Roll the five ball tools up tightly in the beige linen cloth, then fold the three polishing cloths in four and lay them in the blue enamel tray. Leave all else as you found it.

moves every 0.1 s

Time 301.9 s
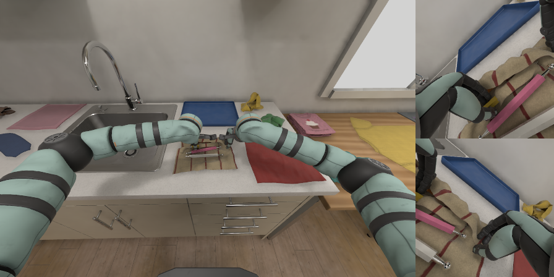C544 R519611358483598500501500600010t513528605i518551606m503550605e589574294 L483611357505600501518500402016t513475605i517446605m503446605e416561304 E500535

hold
Lt500494500i500505500m500505500
Rm501502501 Lt500499499i500507499m500500499
Lt500494498i500504499m500503499
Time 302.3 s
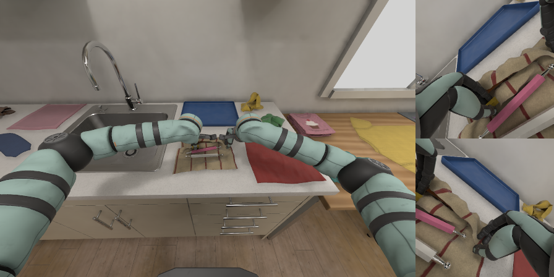C544 R519611358483598500501500600010t513528605i518551606m504550605e589574294 L483611357505600501518500402010t513472606i517450606m503449606e416561304 E500535

Lt500488496i500506498m500505498
Rm500502501
Lt501489497
hold
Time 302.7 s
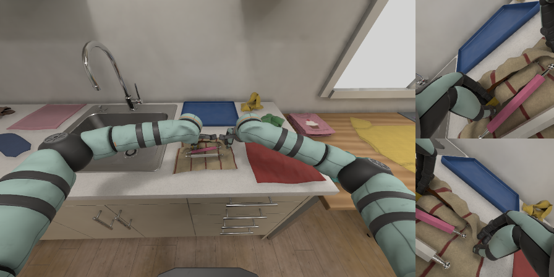C544 R519611358483598500501500600010t513528605i518551606m504550605e589574294 L483611357505600501518500402008t513471605i518451606m503450606e416561304 E500535

Rm499502501
hold
Rm499503501
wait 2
L499498499500500501500
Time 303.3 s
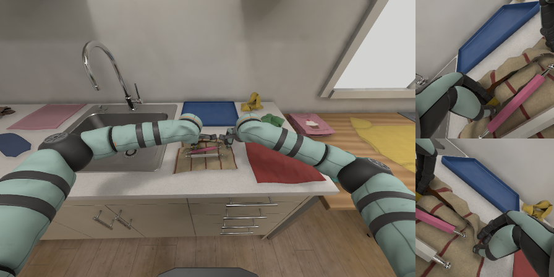C544 R519611358483598500501500600010t513528605i518551606m503551605e589574294 L483611357505600501518500402008t513471605i518451606m503450606e416561304 E500535

L499496499500500502500
L499495499500500503500
L499495499499500503500
Rm500503502 L499495499499500503500
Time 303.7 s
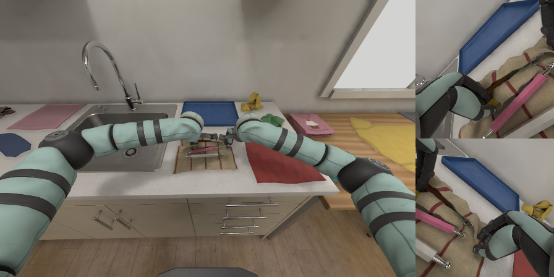C544 R519611358483598500501500600010t513528605i518551606m503551605e589574294 L482610357500600500518500402008t513471605i518451606m503450606e417560304 E500535

L498495498500500503500
L496496498500500502500
L495497498500500502500
L494497498
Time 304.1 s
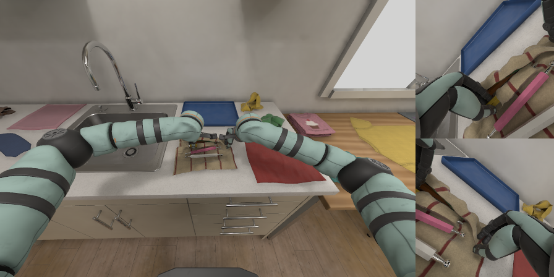C544 R519611358483598500501500600010t513528605i518551606m503551605e589574294 L480609357497600500518501402008t513471605i518451606m503450606e417559305 E500535

L494496498500500501500
L494496498499500501500
L494497498
L494497498500500501500
